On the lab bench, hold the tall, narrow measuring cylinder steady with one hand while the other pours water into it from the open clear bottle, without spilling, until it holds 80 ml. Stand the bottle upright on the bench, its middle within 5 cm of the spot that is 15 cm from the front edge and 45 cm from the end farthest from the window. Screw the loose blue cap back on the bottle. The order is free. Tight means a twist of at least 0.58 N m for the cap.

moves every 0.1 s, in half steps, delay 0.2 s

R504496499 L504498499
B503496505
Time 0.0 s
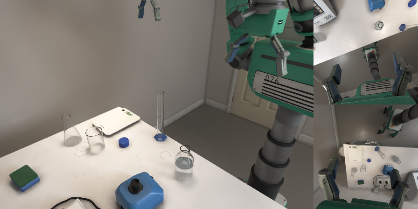C530 R493526473500600500557500418116e576492462 L560544361500600500443500582116e645495355

B511486517
B522473532
B529464543
B531461546
B527466541
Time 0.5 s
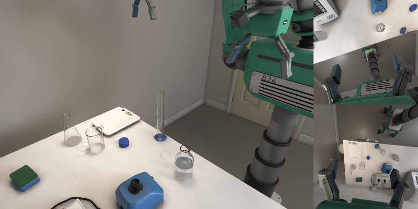C530 R485524463499600500562501421116e567492460 L558543356499600500438499578116e642495356

L501494511 B519477529
B508491513
hold
hold
hold
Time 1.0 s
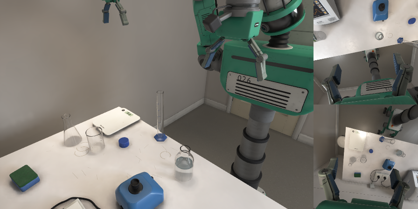C530 R460527454502600499570498428116e547492455 L545544355502600499430501572116e633495361

hold
hold
hold
hold
R501498509
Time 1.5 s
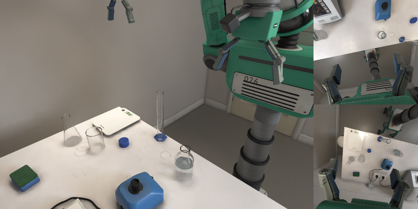C530 R466525450500600500570500428116e548492454 L550544350500600501430500572116e635495359

hold
R508494494500500500460 L508498494 B500500500
R513500498501502498460 L506502494501502503500
R518508510501504496460 L503510499501504504500
R526524525499510491500 L496524501501510509500
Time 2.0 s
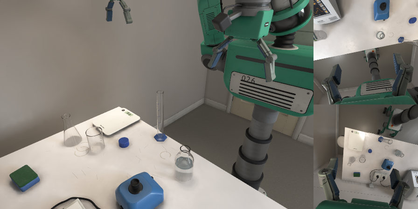C530 R464526452501600500569499428116e547492455 L548544352500600500431500572116e634495360

R539540537498514485461 L494538498502516515500
R547554546498520479500 L492552498502522520500
R550562547500524473500 L495558496501528523500
R550566543499526470500e482506497 L495558496502530526500
R545566537499528468500 L497554497502530528500
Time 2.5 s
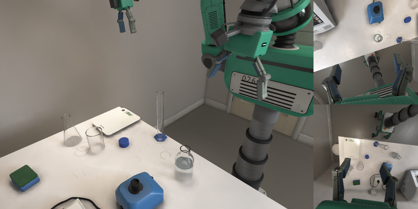C530 R472536460513599498559490420075e550490456 L546554352489599502441492581116e637494356

R541564531499528470500 L497550497502528528500
R537562528499526470500 L499548497502528526500
R535562528499526470500 L499548497502530526500
R533562523499526470500 L499546497502530526500
R531562520499526470500e452522500 L499544497502530526500
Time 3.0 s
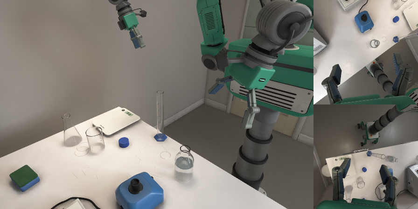C530 R482554469539592490533476409075e545491457 L544568351468594510468479593116e644496345

R530562518499526470500 L500544500504530526500
R527562515499528470500 L500544500504530526500
R526560512499528470500 L500542500502528526500
R526562510499526470500 L500542500502528526500
R525562508499526470500e440538505 L500542500502530526500e508574425
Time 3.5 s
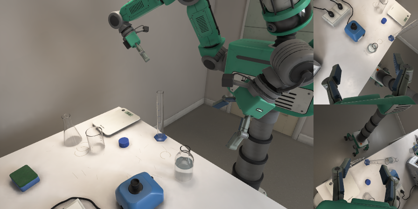C530 R490573474560576474499469405075e531498459 L543582351450583525503473596116e650507326

R522564503499526470500e438544504 L500544500502530526500e507586425
R521564500500526473500e437546508 L500544500502530526500
R519566500498526472500e439540527 L501544503504530526500
R520568498498528472500e440538546 L501544504504528526500
R519568493499528470500 L501544504502528526500
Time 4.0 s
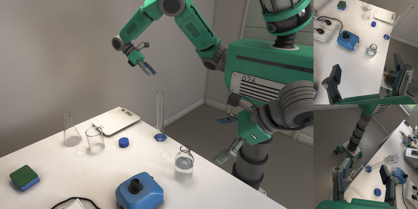C530 R495589475569560460471472408075e519506461 L542593351442571540532475591116e651523311

R516570490499528470500 L500546506502530526500
R514572483498526472500e442562532 L499550504502530526500
R511574476498526472500e446560546 L498552506504530526500
R510574468498526472500e449566537 L499550510504530526500
R509576459499528470500e450578518 L498554512502530528500
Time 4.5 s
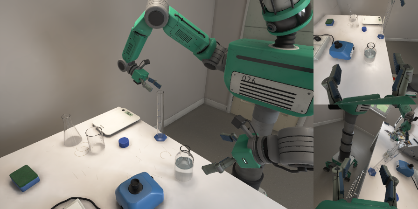C530 R498611471570538440441483421075e501521474 L541607353440554559562485577116e653558297

R504574440500528473500 L495560515502528528500
R497566422499526475500 L492566519503528524500
R494546412500520481500 L492562520503520518500
R492524416 L493552523501510511500
R495506434e503512463 L496536520
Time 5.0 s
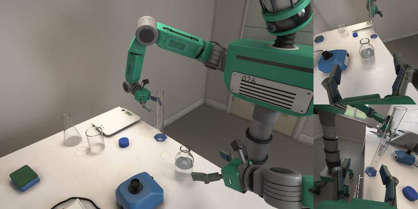C530 R498628457563521425424498435075e492537476 L539622356446541574580498560116e651582297

R498498458 L498520512
R500494481 L500508506
R500494494500500500500
hold
hold
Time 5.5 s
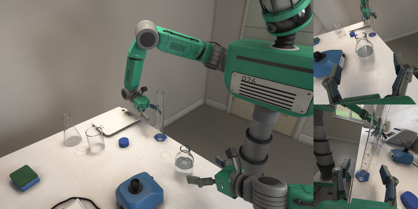C530 R496630444562520424422500437075e492540470 L537630360447539575582500558116e647591299

hold
hold
R504496501
R506494502 L506494500
hold
R506494500
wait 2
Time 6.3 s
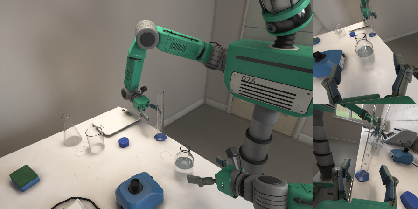C530 R496630445562520424422500437075e492540470 L538629360447540575582500558116e648591299

R504500495 L496502507
R507502485 L489510515
R512506474 L478520531
R519510464500502500500 L468528542
R527510460 L461530551
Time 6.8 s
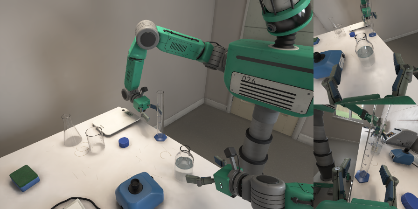C530 R497630443562520424422500437075e492540469 L536631361447540575582500558116e646591300

R529508461e504506472 L463530553
R526506468e504506472 L471522546
R524504476 L479516535
R517500486 L487508521500498500500
R509498492 L494504513
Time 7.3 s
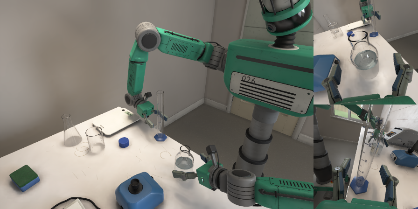C530 R503634433561520423422500438075e493541463 L526639374447540575582500558116e633596307

hold
hold
hold
R504496501499500502460 L504496501500500500460
R504496501499500502460 L504496501500500500460
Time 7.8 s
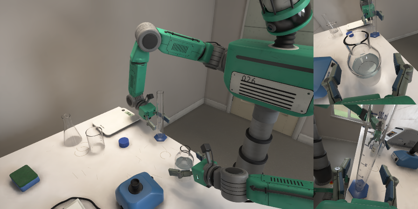C530 R504634432561520423422500438075e493541462 L525640376447540575581500558116e631597308

R504496499500500500460 L504496501500500500460
hold
R503498499500500500460 L503496499500500500460
R502498501500500500464 L503496499500500500460
L502496501499500502460
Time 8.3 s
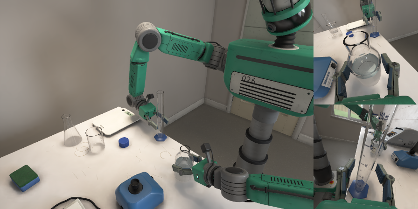C530 R504634431561520423422500438042e493541462 L525640377447540575581499558076e631597308

L504498501499500502460
L504498501502500501460
L504498499500500500490
L504496501500500500490
R504496501500500500493 L503488503500500500490
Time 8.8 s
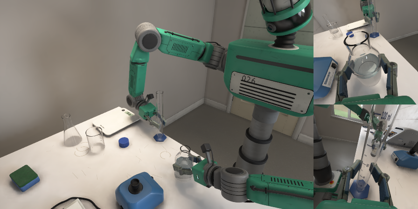C530 R504634432561520423422500438026e493541462 L524640376447539575581500558066e631597308

L505476506
L501456511499502502500
L497440518e487476500
L489424530500506500500e472466508
L479416542502508501500e457454516
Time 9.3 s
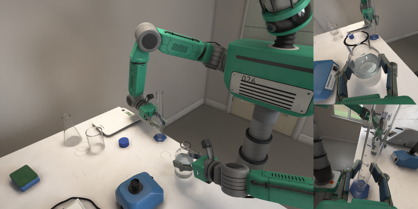C530 R504634432561520423422500438026e493541463 L524635378447540575582500558066e631594308

L465416552502510501500e443454528
R502496501 L460426561499512504500e438468539
L456434562493512515500e440480544
L455444557486510525500e447486544
L457454550484510533500e454488540
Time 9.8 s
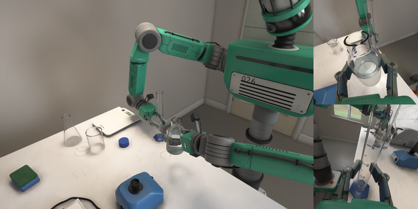C530 R504634432561520423422500438026e493541463 L516616391453539579587502550066e620583313

L463460545482508536500e462494536
L467468540482508536500
L467468540482506536500
L467474538484506537500
L467474540484506537500
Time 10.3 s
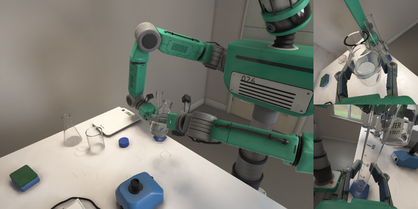C530 R504634432561520423422500438026e493541462 L504607403449537577585534540066e609580322

L467476538484506537500
L469474539484506537500
L469476539486506538500
L467474540486504538500
L464476543486502538500
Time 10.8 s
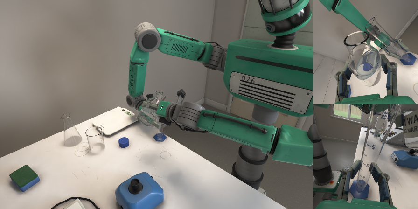C530 R504634432561520423422500438026e493541462 L494601414442530576571565528066e602582331

L463474545486502538500
L466474548487502536500
L472470544488500532500
L489472528492500525500
L508478509495500515500
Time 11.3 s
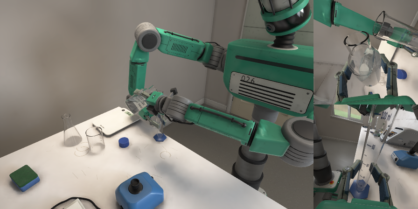C530 R504634432561520423422500438026e493541462 L483595426436519575544589516066e594588347

L516484496498500508500
L514488494498500506500
hold
hold
hold
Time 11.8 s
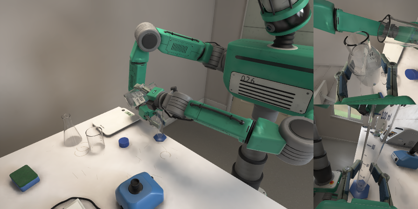C530 R504634432561520423422500438026e493541462 L484593427435515574536592513066e594588346

hold
L506494500
L508494500
hold
hold
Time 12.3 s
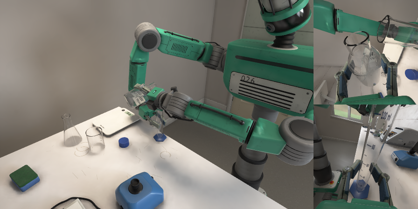C530 R504634432561520423422500438026e493541462 L484593427435515574537592513066e594588346

hold
hold
hold
hold
hold
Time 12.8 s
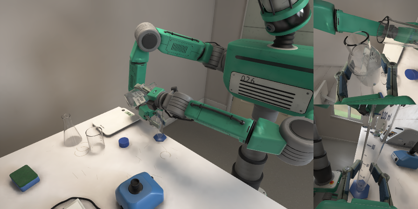C530 R504634432561520423422500438026e493541462 L484593427435515574537592513066e595588346

hold
hold
hold
L507494498498498506500
L507496498496498511500
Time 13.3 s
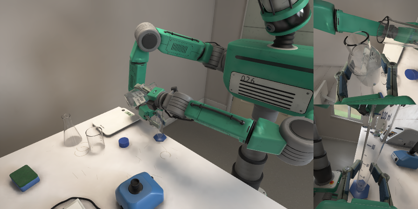C530 R504634432561520423422500438026e493541462 L484593427435515574537592513066e595588346

L509496499496498513500
L508496500496500513500
L508492500495500515500
L506488500494500519500
L506486500495500515500
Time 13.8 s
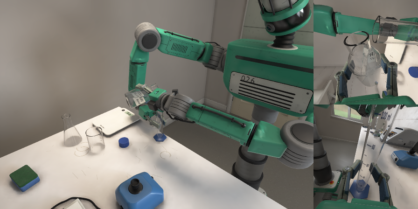C530 R504634432561520423422500438026e493541462 L485593427433512573528596510066e595590345

L506490502497500510500
L506490502498500506500
L506492502499500504500
hold
L506494500499500502500
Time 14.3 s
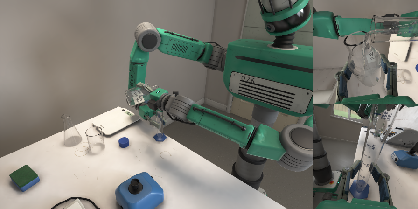C530 R504634432561520423422500438026e493541462 L485592427432508573519598507066e596594345

L506492500
L504492499499500502500
hold
L506494500499500504500
hold
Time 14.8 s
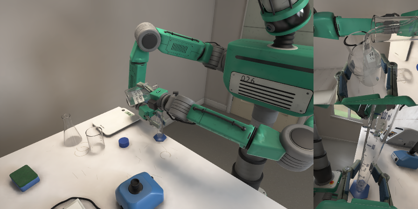C530 R504634432561520423422500438026e493541462 L485592427432507573518598507066e596594345

L506492500
hold
L506492502499500502500
L506494502
hold
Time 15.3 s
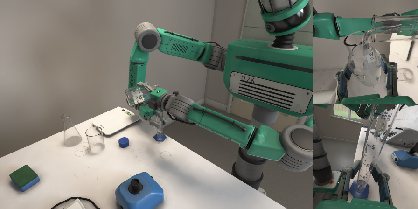C530 R504634432561520423422500438026e493541462 L485591427432507573516598506066e596594345

L504494499499500502500
L504494499499500504500
hold
hold
L506492500
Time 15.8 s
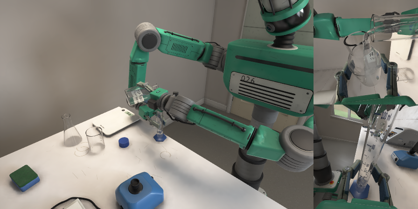C530 R504634432561520423422500438026e493541462 L485592427432506573515599505066e596595346

L506492500499500502500
L506492500499500504500
hold
hold
hold
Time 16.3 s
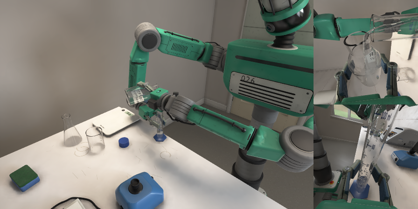C530 R504634432561520423422500438026e493541462 L485591427432506573514599505066e596596346

hold
hold
L506492502499500504500
L506490502
L506492500499500504500
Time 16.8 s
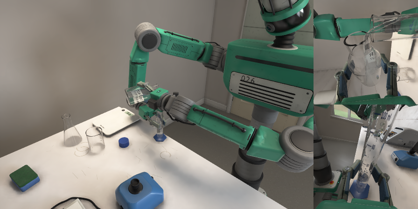C530 R504634432561520423422500438026e493541462 L485591427432505573513599505066e596596346

L504492499
hold
L506492502499500502500
L506494500499498504500
L506494500
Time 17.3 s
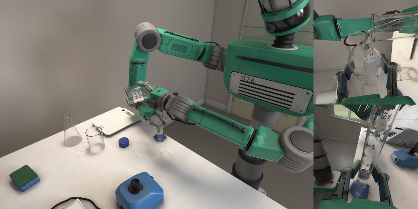C530 R504634432561520423422500438026e493541462 L485590427432505573511599504066e596596346

hold
hold
L506492502499500502500
hold
L506492500499500504500
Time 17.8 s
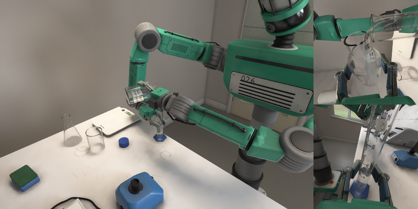C530 R504634432561520423422500438026e493541462 L485591427431504572510599504066e596596346

hold
hold
L506492502
L506492502501500503500
hold
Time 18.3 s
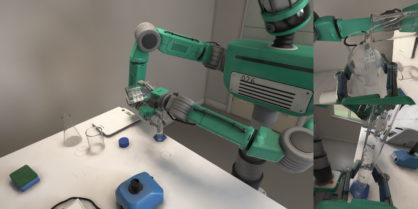C530 R504634432561520423422500438026e493541462 L485590427431504572509600503066e596597346

L506494500499500502500
hold
L506494500499500504500
hold
hold
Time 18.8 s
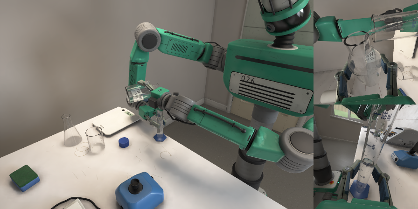C530 R504634432561520423422500438026e493541462 L485590427431503572508600503066e597597346

hold
hold
hold
hold
L506492502499500502500
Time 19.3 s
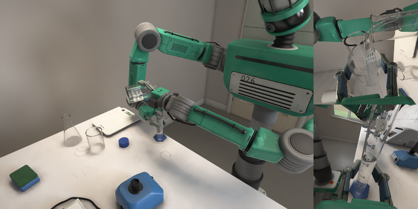C530 R504634432561520423422500438026e493541462 L485590427431502572506600503066e597598346

hold
L504492499499500504500
hold
L506494500
hold
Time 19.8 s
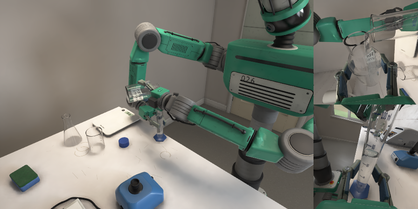C530 R504634432561520423422500438026e493541462 L485589427431502572505600502066e597598347

hold
hold
hold
hold
hold
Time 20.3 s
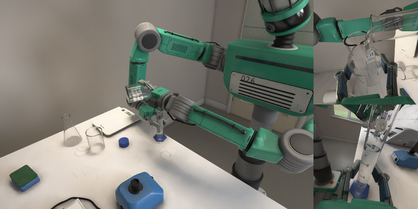C530 R504634432561520423422500438026e493541462 L485589427431502572505600502066e597598346

L504492499499500502500
hold
L506492502499500502500
L506494502
L506496502501500498500
